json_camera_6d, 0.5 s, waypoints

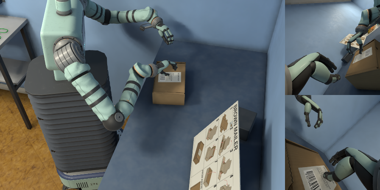R 141 -120 1625, 56 36 75, 68 -71 -17, 30, tips 13 18 105, 18 60 106, 3 61 106. L 140 -280 1722, 40 90 15, -41 3 91, 14, tips 13 -26 105, 17 -53 106, 3 -53 105. Base. Camera 1173, -4 -71 -70
{"right": {"position": [0.141, -0.120, 1.625], "rotation": [-0.470, -0.607, 0.640, 0.683, -0.710, -0.171], "gripper": 0.030, "thumb": [0.013, 0.018, 0.105], "index": [0.018, 0.060, 0.106], "middle": [0.003, 0.061, 0.106]}, "left": {"position": [0.140, -0.280, 1.722], "rotation": [-0.817, 0.431, -0.384, -0.413, 0.030, 0.910], "gripper": 0.014, "thumb": [0.013, -0.026, 0.105], "index": [0.017, -0.053, 0.106], "middle": [0.003, -0.053, 0.105]}, "base": [0.000, 0.000, 0.000]}

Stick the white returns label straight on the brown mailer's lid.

{"right": {"position": [0.154, -0.109, 1.635], "rotation": [-0.470, -0.607, 0.641, 0.683, -0.710, -0.172], "gripper": 0.030, "thumb": [0.012, 0.018, 0.105], "index": [0.018, 0.060, 0.106], "middle": [0.003, 0.061, 0.106]}, "left": {"position": [0.139, -0.280, 1.722], "rotation": [-0.818, 0.429, -0.384, -0.410, 0.032, 0.911], "gripper": 0.015, "thumb": [0.013, -0.025, 0.105], "index": [0.017, -0.053, 0.106], "middle": [0.003, -0.053, 0.105]}, "base": [0.000, 0.000, 0.000]}
